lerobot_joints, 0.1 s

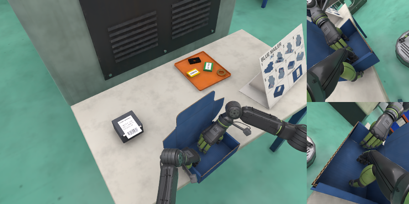R joints 65 19 -55 68 87 -80 -54, 543 -37 17, 1 1 -100, -4 100 1, 71, tips 16 3 124, 21 88 125, 4 88 125, -12 90 122, -27 89 109. L joints 66 34 -60 84 91 -77 -43, 513 113 27, 0 5 -100, -9 99 5, 30, tips 15 -27 124, 21 -72 126, 4 -73 125, -12 -70 122, -27 -66 109. Torso joints 314. Base. Camera 223 414 989, 56 -29 -77, -52 -85 -6
{"right_j1.pos": 65.2, "right_j2.pos": 18.7, "right_j3.pos": -54.8, "right_j4.pos": 68.0, "right_j5.pos": 87.0, "right_j6.pos": -80.3, "right_j7.pos": -53.6, "right_grip.pos": 74, "right_thumb_x.pos": 16.1, "right_thumb_y.pos": 2.6, "right_thumb_z.pos": 124.4, "right_index_x.pos": 21.1, "right_index_y.pos": 88.2, "right_index_z.pos": 125.2, "right_middle_x.pos": 3.8, "right_middle_y.pos": 88.3, "right_middle_z.pos": 124.8, "right_ring_x.pos": -12.2, "right_ring_y.pos": 89.6, "right_ring_z.pos": 121.5, "right_little_x.pos": -27.0, "right_little_y.pos": 89.3, "right_little_z.pos": 109.1, "left_j1.pos": 65.8, "left_j2.pos": 34.5, "left_j3.pos": -59.7, "left_j4.pos": 84.0, "left_j5.pos": 90.9, "left_j6.pos": -77.4, "left_j7.pos": -43.2, "left_grip.pos": 31, "left_thumb_x.pos": 15.4, "left_thumb_y.pos": -27.5, "left_thumb_z.pos": 124.3, "left_index_x.pos": 21.0, "left_index_y.pos": -72.1, "left_index_z.pos": 125.6, "left_middle_x.pos": 4.0, "left_middle_y.pos": -72.6, "left_middle_z.pos": 125.3, "left_ring_x.pos": -12.5, "left_ring_y.pos": -69.8, "left_ring_z.pos": 122.1, "left_little_x.pos": -27.0, "left_little_y.pos": -65.9, "left_little_z.pos": 109.4, "t1.pos": 313.7, "forward.pos": 0.0, "left.pos": 0.0, "turn_left.pos": 0.0}

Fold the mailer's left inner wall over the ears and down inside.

{"right_j1.pos": 63.9, "right_j2.pos": 18.8, "right_j3.pos": -55.0, "right_j4.pos": 67.3, "right_j5.pos": 87.0, "right_j6.pos": -79.7, "right_j7.pos": -54.9, "right_grip.pos": 71, "right_thumb_x.pos": 15.1, "right_thumb_y.pos": 5.0, "right_thumb_z.pos": 124.7, "right_index_x.pos": 21.3, "right_index_y.pos": 89.0, "right_index_z.pos": 125.3, "right_middle_x.pos": 3.8, "right_middle_y.pos": 88.1, "right_middle_z.pos": 125.7, "right_ring_x.pos": -12.2, "right_ring_y.pos": 89.2, "right_ring_z.pos": 121.7, "right_little_x.pos": -27.7, "right_little_y.pos": 91.9, "right_little_z.pos": 108.0, "left_j1.pos": 64.6, "left_j2.pos": 35.4, "left_j3.pos": -58.1, "left_j4.pos": 84.1, "left_j5.pos": 92.7, "left_j6.pos": -76.2, "left_j7.pos": -44.9, "left_grip.pos": 3, "left_thumb_x.pos": 17.4, "left_thumb_y.pos": -51.0, "left_thumb_z.pos": 115.8, "left_index_x.pos": 20.5, "left_index_y.pos": -57.5, "left_index_z.pos": 122.0, "left_middle_x.pos": 4.0, "left_middle_y.pos": -65.5, "left_middle_z.pos": 123.2, "left_ring_x.pos": -12.5, "left_ring_y.pos": -65.2, "left_ring_z.pos": 120.5, "left_little_x.pos": -27.0, "left_little_y.pos": -68.6, "left_little_z.pos": 109.4, "t1.pos": 313.3, "forward.pos": 0.1, "left.pos": 0.0, "turn_left.pos": 0.0}
